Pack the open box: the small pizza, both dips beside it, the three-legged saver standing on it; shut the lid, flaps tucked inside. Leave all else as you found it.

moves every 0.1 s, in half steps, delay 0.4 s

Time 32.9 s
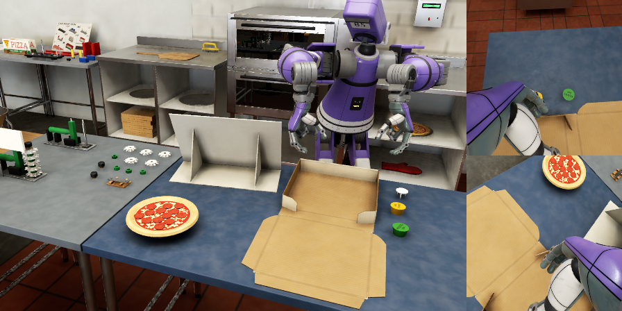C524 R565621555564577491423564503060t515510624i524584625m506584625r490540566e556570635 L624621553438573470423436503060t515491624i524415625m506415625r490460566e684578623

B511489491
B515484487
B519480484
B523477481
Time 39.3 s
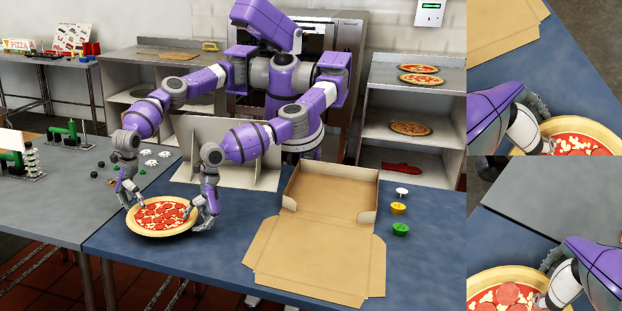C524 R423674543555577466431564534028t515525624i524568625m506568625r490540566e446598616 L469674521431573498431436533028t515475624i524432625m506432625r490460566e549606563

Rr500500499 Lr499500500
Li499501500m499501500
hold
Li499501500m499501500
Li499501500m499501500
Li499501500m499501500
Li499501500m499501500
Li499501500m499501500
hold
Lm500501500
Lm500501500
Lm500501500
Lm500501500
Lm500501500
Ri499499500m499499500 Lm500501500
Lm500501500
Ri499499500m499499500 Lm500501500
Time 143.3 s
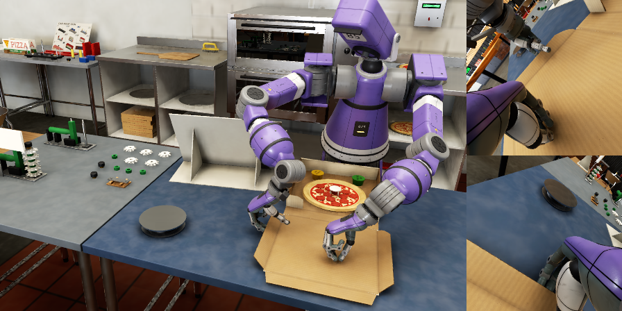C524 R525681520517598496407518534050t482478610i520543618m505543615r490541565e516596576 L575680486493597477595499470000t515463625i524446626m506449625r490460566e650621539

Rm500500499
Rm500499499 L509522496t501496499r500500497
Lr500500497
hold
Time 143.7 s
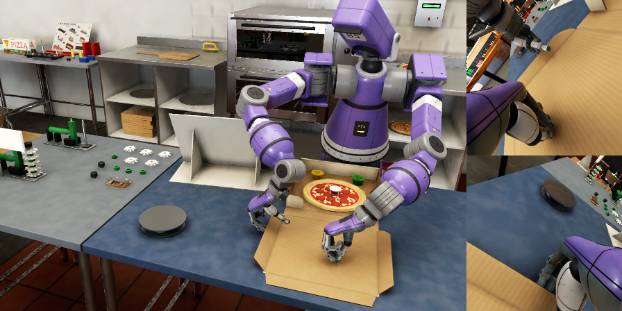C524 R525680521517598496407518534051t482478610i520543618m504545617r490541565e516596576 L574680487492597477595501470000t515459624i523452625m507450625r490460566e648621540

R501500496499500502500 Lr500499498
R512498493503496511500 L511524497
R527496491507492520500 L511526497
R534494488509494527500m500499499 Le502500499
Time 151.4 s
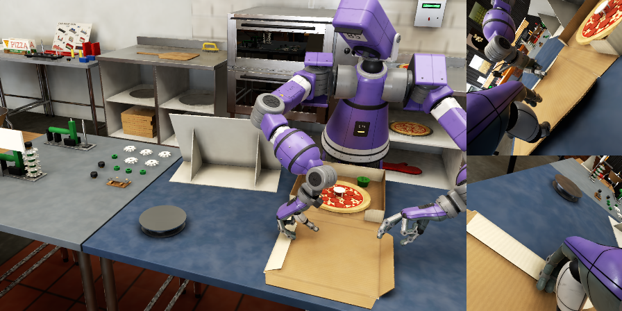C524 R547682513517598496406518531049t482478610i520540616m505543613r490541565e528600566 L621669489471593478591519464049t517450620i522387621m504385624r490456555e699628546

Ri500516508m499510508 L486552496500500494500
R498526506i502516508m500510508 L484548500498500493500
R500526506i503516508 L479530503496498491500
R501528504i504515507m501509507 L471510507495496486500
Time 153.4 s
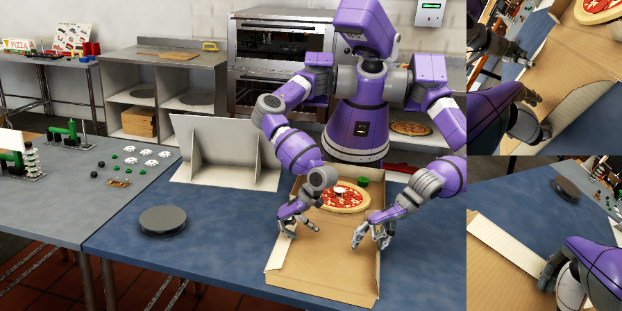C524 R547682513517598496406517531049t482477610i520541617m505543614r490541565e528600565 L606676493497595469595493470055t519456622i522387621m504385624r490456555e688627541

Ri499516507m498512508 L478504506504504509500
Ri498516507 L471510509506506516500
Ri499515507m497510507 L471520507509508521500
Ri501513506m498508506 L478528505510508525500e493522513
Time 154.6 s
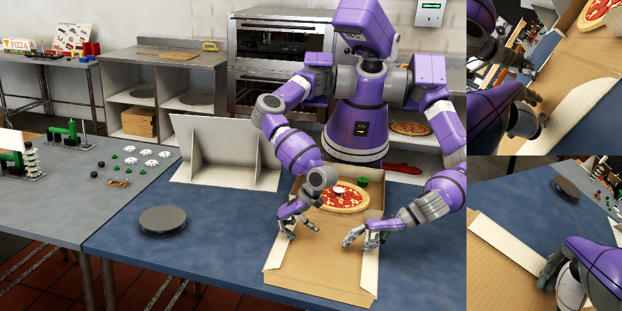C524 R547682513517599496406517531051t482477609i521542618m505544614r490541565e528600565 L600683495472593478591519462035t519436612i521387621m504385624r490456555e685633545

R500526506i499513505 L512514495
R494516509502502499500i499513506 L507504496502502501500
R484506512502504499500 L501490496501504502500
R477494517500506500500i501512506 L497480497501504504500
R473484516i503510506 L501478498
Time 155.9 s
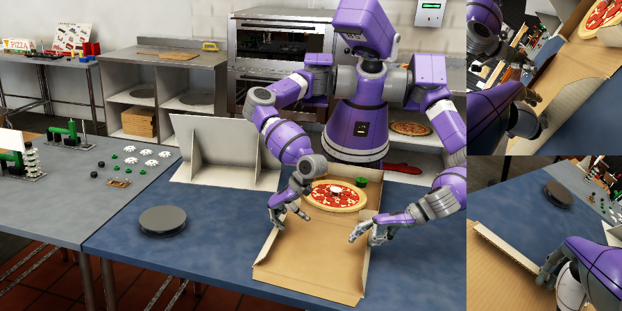C524 R539674517517598495407518533057t482477609i522547620m502552621r490541565e521595571 L604676492468593479589522460037t520438614i521387621m504385624r490456555e687632544

hold
hold
hold
L501502502
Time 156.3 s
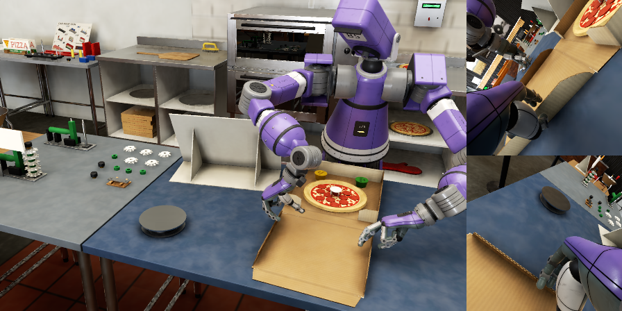C524 R535669518517598495407518533057t482477609i520543618m501557624r490541565e518591574 L610677490474594477591516462038t520438614i521387621m504385624r490456555e690630544

R499502502
hold
hold
R503498495502498501500 Lt499504502i501503502m502505501r500501503
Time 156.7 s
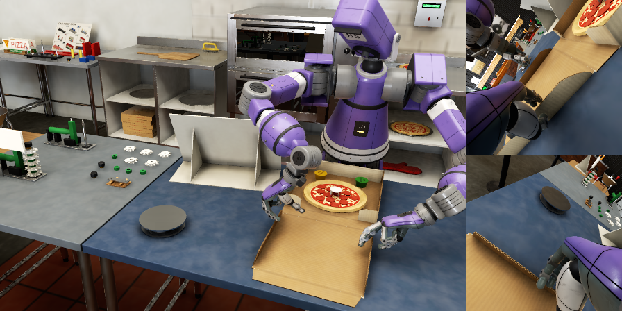C524 R535669518517598495407518533057t481477609i520543618m501557624r490541565e518591574 L610677490474594477591515461038t520438614i521387621m504385624r490456555e690630544

R517478467500480506500 L490500491501498498500t495540511i502513504m502515501r500504511
R533456438499460510500 L480500482500498494500i502518504m502519501
R540446426499452512500 L475500479498500493500i501518502m501514500r500501507
R542448428499452512500 L473500478498500493500i500513501m500511500
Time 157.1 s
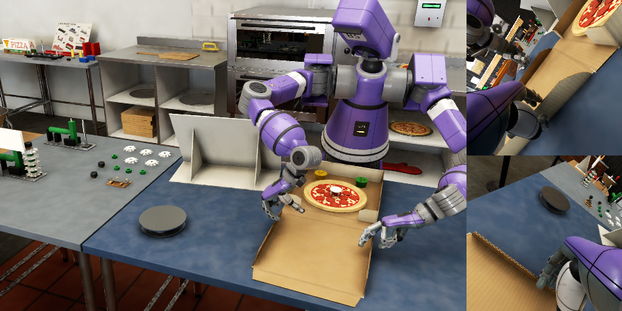C524 R535669518517598496407518533057t481477609i520543618m501557624r490541565e518591574 L610677491474594477591515461037t520438614i522387621m504385624r490456555e691630544

R542448428497452512500e545468464 L467498475496500491500i500511500m500512500
R539452430497454512500 L463500469497498489500i500511500m500512500
R536456433497456512500 L449500458495498486500i500510500m500512500
R535462439497460510500 L442498452495498486500i500511500m500512500
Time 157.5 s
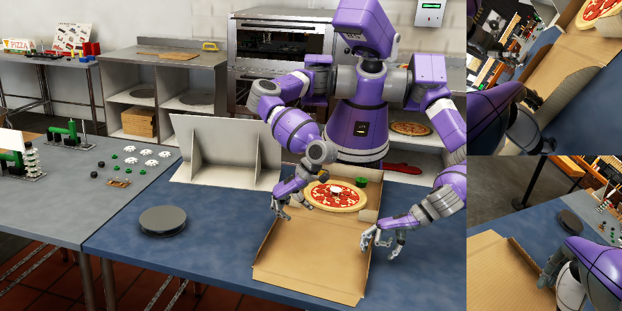C524 R541661507512599499401512510058t481477609i520543618m501557624r490541565e525588567 L607677487478595476592512462055t516475625i524406626m506404625r490460566e685629542

R519480466498476506500 L463498469496500491500t500496499i500502500m500502500
R507492487 L486498490497500495500t501483496i500507499m500506498r500500498
Lt500501500i500503500m500504500r500501500
Lt500495499i500507499m500507499r500500499
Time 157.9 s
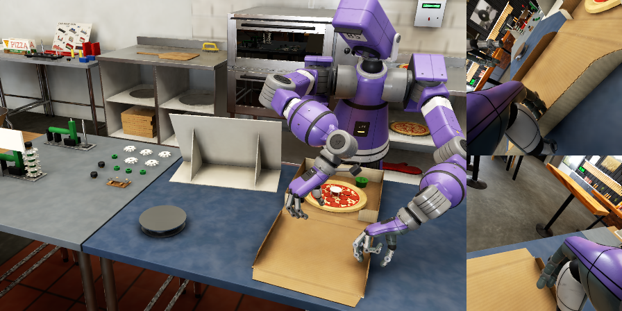C524 R550649490502600501404502471058t481477609i520543618m501557624r490541565e534582560 L597677479487596474593503462042t515478625i523422626m506420626r490460566e671623537

Rt500501500i500499498m502495498r500496502 Lt499510502i501500500m500501501r500500501
Rm503488493r499500508 Li500499500
Rt500501501m503488493r499501508
Rm502492493r500501508 Lt500502500
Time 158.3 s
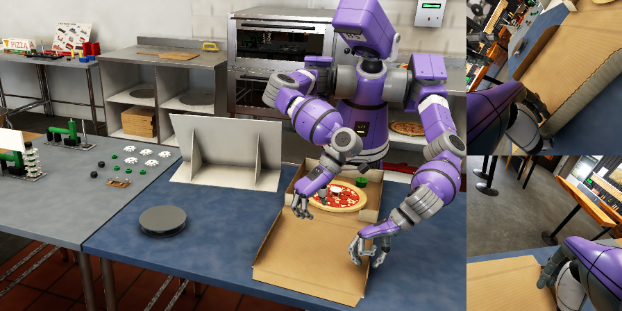C524 R552647487500600500407500464058t481477609i520543618m501557624r490541565e537581559 L594676476490596473593499463028t516471623i523429625m506427625r490460566e661619536

Rr500499506
Rr500499505
Rr500499505
Rr501499505
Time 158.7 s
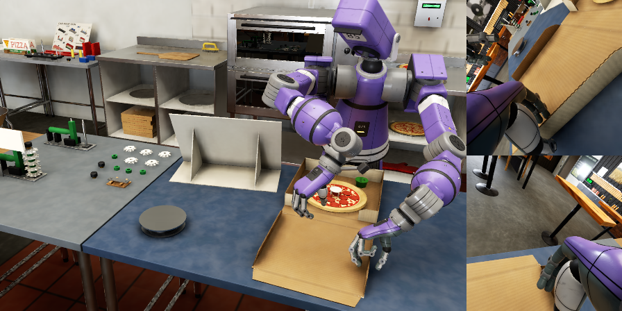C524 R552647487500600500407500464047t482481611i520542616m505545617r489540573e537581559 L594677476490596472593499463035t515478625i524429625m506428625r490460566e661619536

Rr501499505
Rr500499505
Rr500499505
Rr500499505
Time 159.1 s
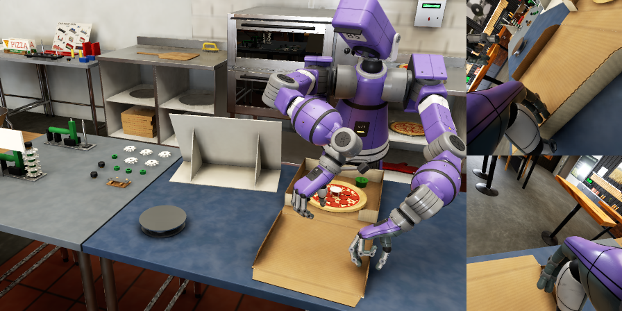C524 R552647487500600500407500464045t482482612i520541616m505543614r490539580e537581559 L594677476490596472593499463035t515478625i523429625m506428626r490460566e661619536

Rr500499505
Rr500500505 Lt500497500i500502500m500503500
Rr500500505 Lt500494500i500505500m500505500
Rr500501505 Lm500505500
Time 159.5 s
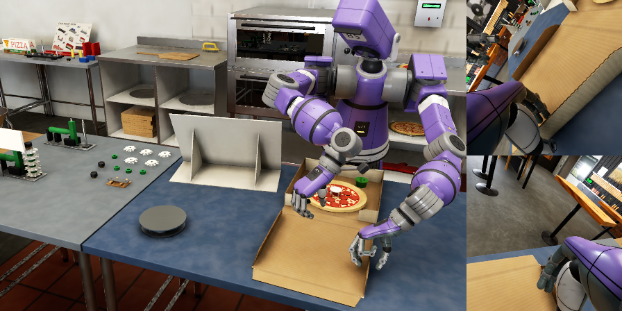C524 R552647487500600500407500464046t482481612i520541616m505543614r490537587e537581559 L594677476490596472593499463035t515478625i523429625m506428626r490460566e661619536

Rr500501505 Lt500495500i500505500m500506500
Rr500501505 Lt500495500i500505500m500506500
Rr500501505 Lt500496500i500505500m500506500
Rr500501505 Lt500496500i500505500m500506500
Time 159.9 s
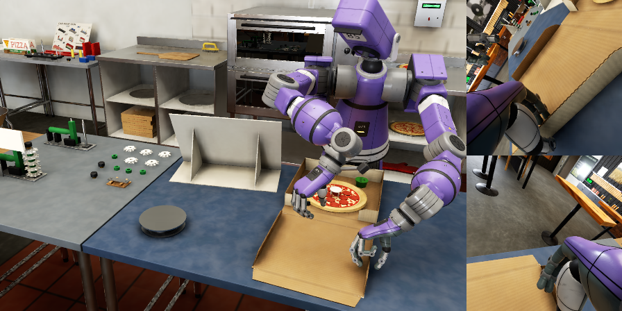C524 R552647487500600500407500464046t482481612i520541616m505543614r490537593e537581559 L594677476490596472593499463030t515475625i523431625m506431626r490460566e661619536

Rr500501505 Lt500495500i500505500m500506500
Rr499502505 Lt500495500i500505500m500506500
Rr499502505 Lt500495500i500505500m500506500
Rr499502505 Lt500495500i500505500m500506500
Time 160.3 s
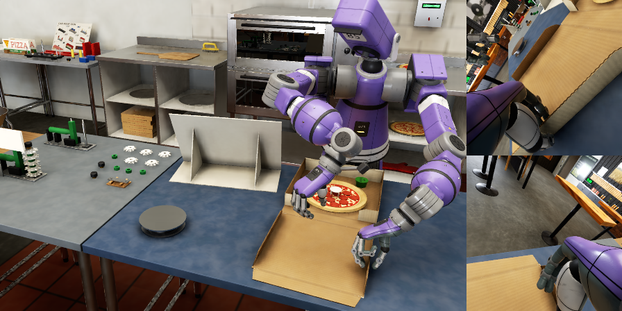C524 R552647487500600500407500464047t482481611i520541616m505543614r490538601e537581559 L594677476490596472593499463015t515468625i524438625m506439626r490460566e661619536

Lt500495500i500505500m500502499
Lt501493498i499503499m500504498
Lt502477490i498509495m499511493r500500497
Lt505465480i496516491m498518489
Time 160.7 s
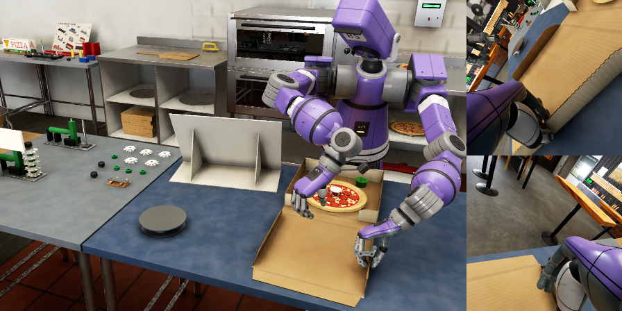C524 R552647487500600500407500464047t482480611i520541616m505543614r489541608e537581559 L594677476490596472593499463003t515463625i524444626m506446626r490460566e661619536

Lt505462477i496518490m498520487r500500497
R501494498500498500500 L498498499m498520488r500500497
R507470489500484500500 L499482504491500504500i498518491r500500497
R514444479500470500500 L502466509484500506500r500500497
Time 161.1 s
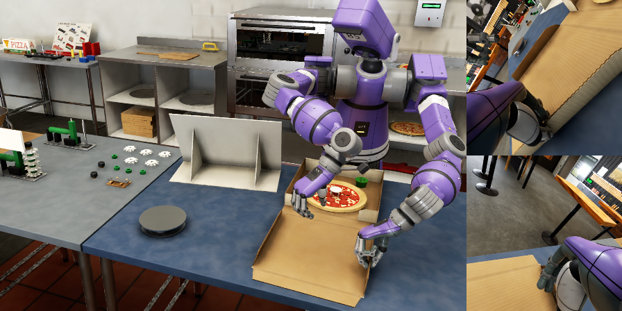C524 R552647487500600500407500464047t482480611i520541616m505543614r489542611e537581559 L594677476490596472593499463000t515460624i523447625m506447625r490460564e662619536

R517436475500464500500e496464509 L507460512481500508500r500499497e566506501
R517438474500460500500 L505460512481500508500e562502502
R515446475500462500500 L505462514481500508500r500499498
R515452473500464500500 L505462514483500508500
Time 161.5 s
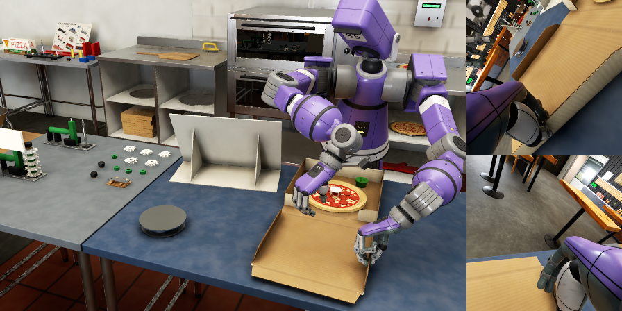C524 R553643486500600500410500457047t482480611i520541616m505543614r489542611e536579559 L594674476488594468593499463000t515459624i522447624m506447625r490460561e664620536

R518458472500462500500 L506460516483500508500r500499498
R517466474498462499500 L508464517481500508500
R517470474498462499500 L508464519481500508500
R517474474500462500500 L507464520481498509500
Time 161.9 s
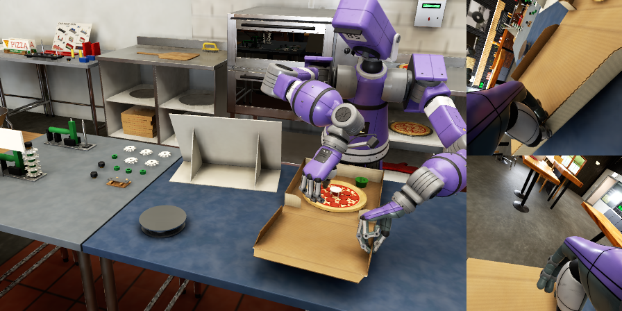C524 R557630480499600500426500432047t482480611i520541616m505543614r489542611e536573561 L595665479483588455593499463000t515459624i521447624m506447625r490459558e678622537

R517482474500462500500e504496499 L509464521481498509500
R517486474498464499500 L509466521483500508500
R515492473498464499500 L508466523483500508500
R513504473500464500500 L508468523483500508500
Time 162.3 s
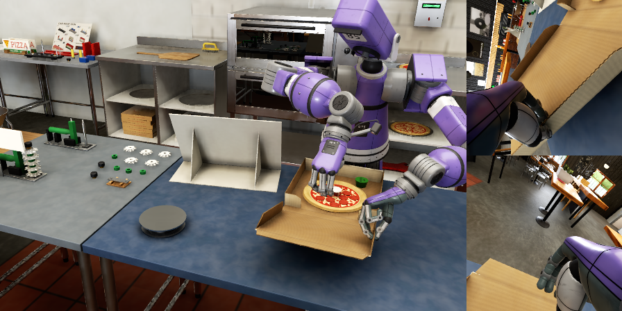C524 R560623474499600500446500416047t482480611i520541616m505543614r489542611e535571561 L596658482479581445593498463000t515459624i521447624m506447625r490458556e687622539

R505522472500476500500 L506480516488500505500
R497540470498486499500 L504488509493500502500t505464479i498518492m498521487r500499500
R490550468498494499500
R488554468
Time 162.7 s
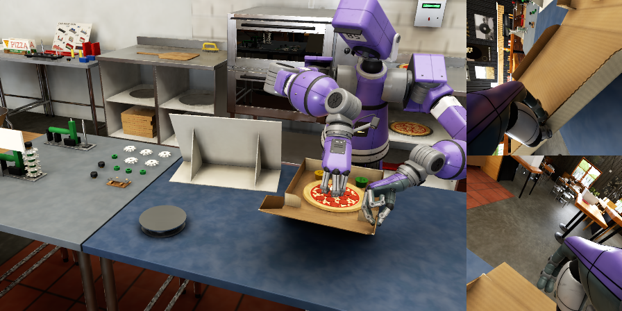C524 R564620468499600500475500403047t482480611i520541616m505543614r489542611e537572560 L598649487474569433593500463000t515459624i521447624m506447625r490458556e695623542

R492550477 L500500500500500500500
R498540491 Li496516492
R504530509e491506504
R508522523e476498514
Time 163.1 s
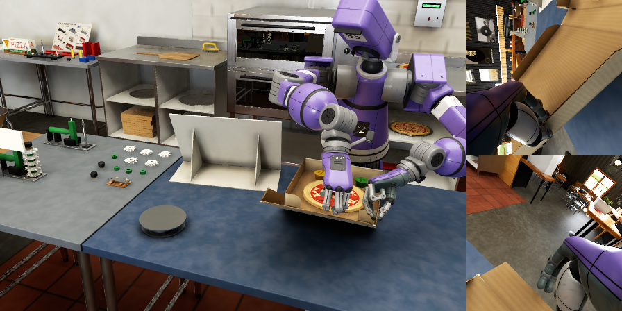C524 R563629461499600500485500401048t482480611i520541616m505543614r489542611e541578557 L598646488473565429593499463000t515459624i523448625m506448625r490457556e698624543

R506510524492500500500e467490516 Lt504462478i493513494
R506502518483500502500e461494523
R505494514476500504500e460496525 Li494515493
R503498511472500505500e462498525 L501500498t505463478i497517491
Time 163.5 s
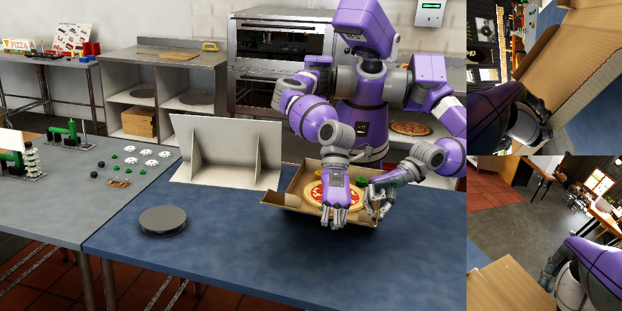C524 R563637460499600499485499401048t482480611i520541616m505543614r489542611e543583555 L598646488472565429593499463000t516460624i527449625m507448625r490457556e698624543

R500510500470500504500 L496510491507500498500
R496528491472500503500i500499500 L493524480514500493500
R494548484481500503500i500498499 L489538472521498491500
R493558480485500502500i500495497 L488546468523498490500
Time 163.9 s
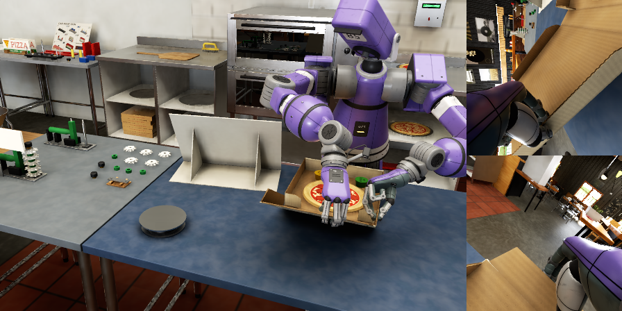C524 R564637464497599485485485402048t482480611i520542616m505543614r489542611e535582560 L598647488472565430593499463000t515459624i523448625m506448625r490457556e698624543

R495564480489500501500t500497498i499492495 L490550468526500488500
R496566482492498500500t500496498i498489493e517544492 L489550470525500490500
R499568487498498499500t501496498i497488492 L491550473523498490500
R500566492504500499500t500499500i497488492 L492548477523498490500
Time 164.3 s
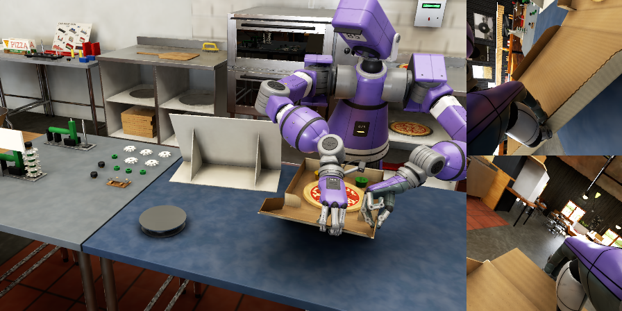C524 R563643461495595469485468406050t481480611i520545618m505544615r489542611e531587562 L597651485475573436593499463000t515459624i520448624m506448625r490457556e694623541

R502562494506500500500i498489492 L493546480521498491500
R501558496508500500500t499500499i499489492 L494546482519500492500
R504548499511498499500 L497540487516500494500
R506538500511498499500i500490492 L499536489512498493500
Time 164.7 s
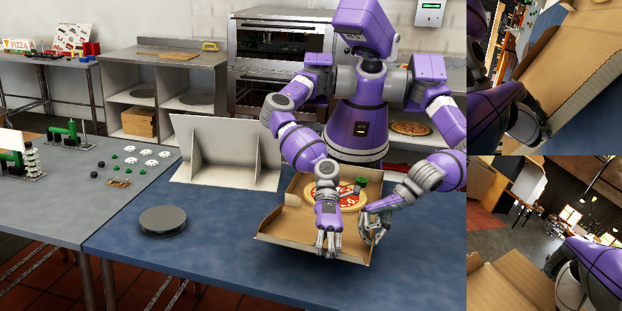C524 R561659456494593465485464408050t482478610i521541616m505543614r489542611e535597560 L595663480482587453593499463000t515459624i520448624m506448625r490457556e683622538

R506534502511500499500t500499500i500491492 L499538489512498493500
R505530503511500497500i500491493e521504489 L498536491512498495500
R510516511511500497500i500492493 L498530493507498496500
R512500518511500499500 L499520496t504463478
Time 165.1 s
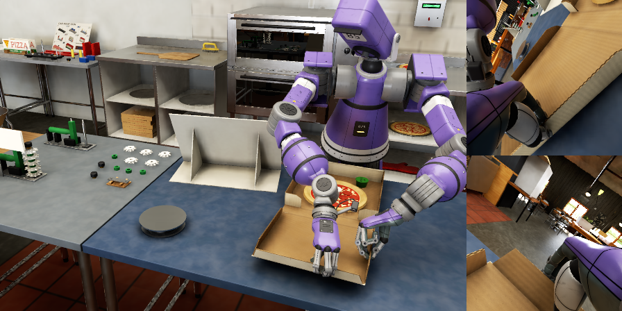C524 R561671456495596471485471405048t481479610i520541616m505543614r489542611e541603558 L594672478486593466593500462000t515459624i520448624m506448625r490457556e671621536

R510494515i499491493 L501512496501500498500
hold
R502498501502500499500
Ri498493495
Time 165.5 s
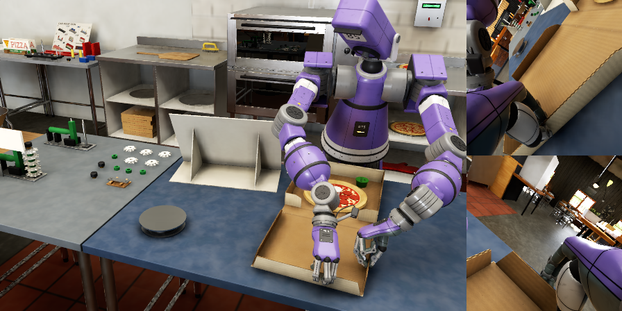C524 R562677457496598479485479403046t482482612i520542616m505543614r489542611e545605556 L593677477489596472593500463000t515460624i520448624m506448625r490457556e663620536

Ri499493496
R503500503i499495497
R506502510506500500500i499495498
R509504519513500499500i500496498
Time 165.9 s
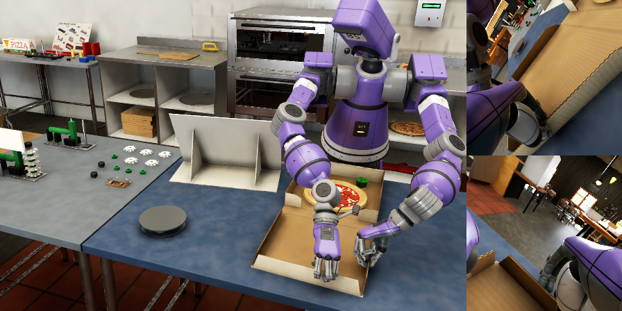C524 R562676459497598481485481403045t482481612i520540615m505543614r489542611e544604557 L593677477489596473593500462000t514459624i520448624m506448625r490457556e661619536

R513508522515500498500
R513512522515500498500i500495496
R511516521515500498500i501496496
R511520521515500498500
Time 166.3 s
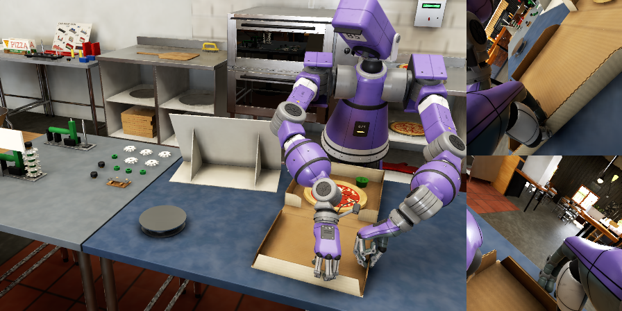C524 R563676460497599484485483403046t482481612i520541617m505543614r489542611e543603557 L593677477489596473593500462000t514460624i520448624m506448625r490457556e661619536

R508526517513500497500i501497496
R507528512511500497500i500499498
R504520507i500502502
R503510503504500499500i500506505m500499500
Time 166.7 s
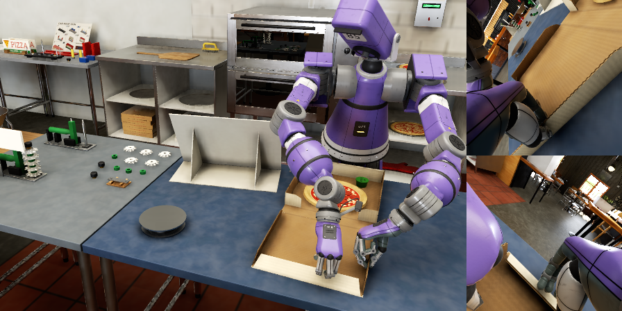C524 R565678465498600493484493401046t481481611i520540615m505544614r489542611e543602556 L593677477489596473593500462000t514459624i520448624m506448625r490457556e661619536

Ri501507506m500498500 Lt503463478m498521486
Ri501508506m500499500
Ri501510507
Ri501512507 L501508498
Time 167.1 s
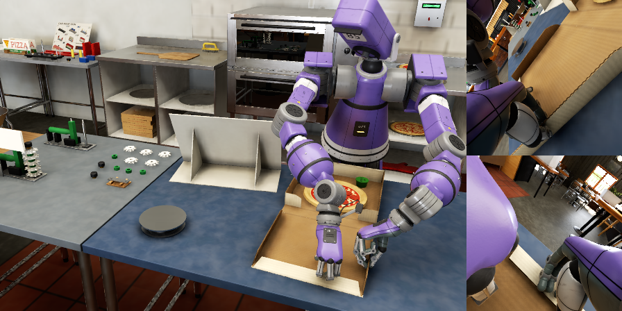C524 R566682467500600499484499401045t481481611i520538612m505543614r489542611e544604556 L593677477489596473593500462000t514459624i520448624m506448625r490457556e661619536

Ri501514508
Ri500515508
hold
R497506497i500511506 Lt503464480i500516493m499519488
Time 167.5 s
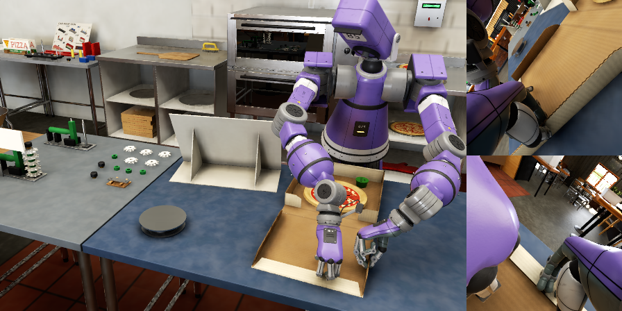C524 R566682468500600500484500401046t481480611i520540615m505543614r489542611e545604556 L593677476489596472593499462000t514460624i520448624m506448625r490457556e661619536

R496508493i501511505 Lt503466481i500515493
R495502488t500498499 Lt502467482i500514494m499518489
R495486488i502509504m500499499 Lt502467483i500513494
R491470485i502506503e506480493 Lt502468483
R491460481i501501500e506476493 Li499509496
